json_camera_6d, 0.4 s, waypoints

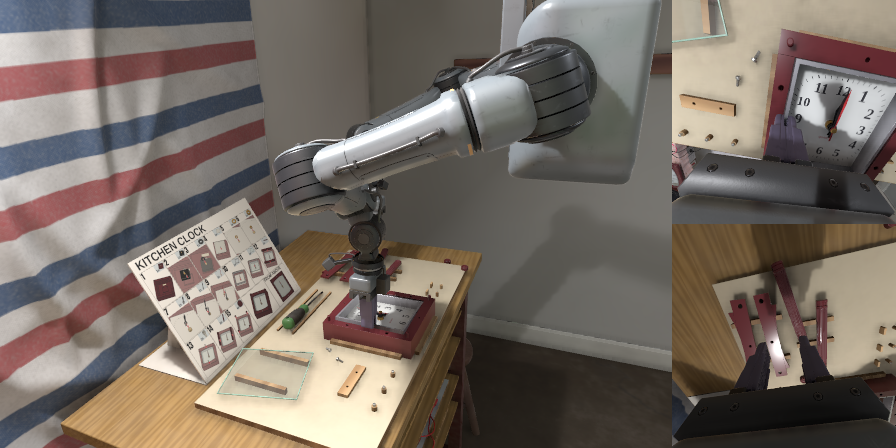R 92 37 1453, 6 93 37, 90 11 -43, 42. L 73 216 1125, 3 95 32, 44 -30 85, 3. Base. Camera 697, -6 -93 -37
{"right": {"position": [0.092, 0.037, 1.453], "rotation": [0.440, -0.356, 0.824, 0.896, 0.111, -0.431], "gripper": 0.042}, "left": {"position": [0.073, 0.216, 1.125], "rotation": [-0.898, -0.112, 0.426, 0.439, -0.300, 0.847], "gripper": 0.003}, "base": [0.000, 0.000, 0.000]}

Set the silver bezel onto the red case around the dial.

{"right": {"position": [0.093, 0.037, 1.452], "rotation": [0.431, -0.359, 0.828, 0.900, 0.103, -0.423], "gripper": 0.042}, "left": {"position": [0.073, 0.215, 1.125], "rotation": [-0.898, -0.113, 0.426, 0.440, -0.298, 0.847], "gripper": 0.013}, "base": [0.000, 0.000, 0.000]}
